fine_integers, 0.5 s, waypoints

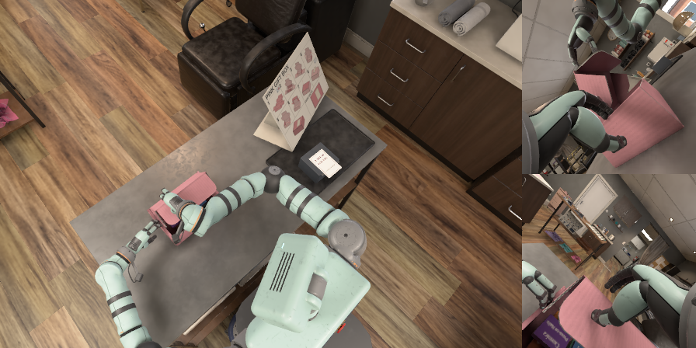R 552 54 219, 35 0 -94, 94 -1 35, 42, tips 13 14 104, 18 68 105, 4 70 105. L 572 138 72, 17 -68 -71, -17 69 -70, 42, tips 13 -14 104, 18 -68 106, 3 -69 105. Base. Camera 76 171 1252, 30 -35 -89, -70 -71 4
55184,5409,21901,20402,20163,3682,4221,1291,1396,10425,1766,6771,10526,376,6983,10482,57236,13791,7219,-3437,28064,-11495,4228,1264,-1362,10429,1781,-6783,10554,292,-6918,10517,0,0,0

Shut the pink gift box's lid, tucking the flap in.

54804,5378,15820,19350,19138,5203,4575,1288,906,10418,1767,6669,10542,376,6778,10540,57281,13661,6692,-3446,28162,-11379,2776,1223,-1346,10428,1773,-6417,10552,414,-6207,10527,-1,9,-1
